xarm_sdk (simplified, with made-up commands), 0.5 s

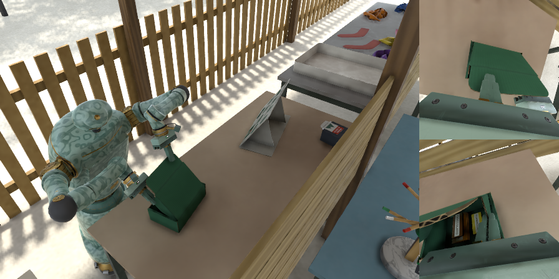R 550 -103 135, 79 0 -62, -5 -100 -6, 2. L 536 68 238, 41 -16 -90, -5 -99 15, 0. Base. Camera 1189 -692 1178, -39 66 -65, 87 49 -3
right.set_servo_cartesian([549.7, -102.6, 134.8, -174.3, -51.6, -7.3])
right.set_gripper_position(14)
left.set_servo_cartesian([536.3, 67.6, 238.5, 170.6, -24.2, 1.0])
left.set_gripper_position(0)
base.move(0.0, 0.0, 0.0)

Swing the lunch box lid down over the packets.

right.set_servo_cartesian([549.6, -102.7, 134.5, -174.3, -51.6, -7.3])
right.set_gripper_position(169)
left.set_servo_cartesian([536.2, 67.8, 238.2, 170.7, -24.2, 1.0])
base.move(-0.1, -0.1, 0.0)
